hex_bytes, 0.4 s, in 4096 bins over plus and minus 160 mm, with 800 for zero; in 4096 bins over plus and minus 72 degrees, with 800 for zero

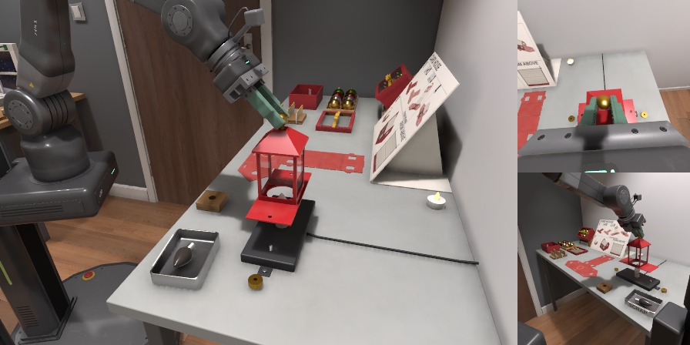R 29 198 576, 65 73 -21, -31 0 -95, 23. Base. Camera 451, -2 47 88, 100 4 0

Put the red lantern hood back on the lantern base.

6618049BD800800800E10800800800
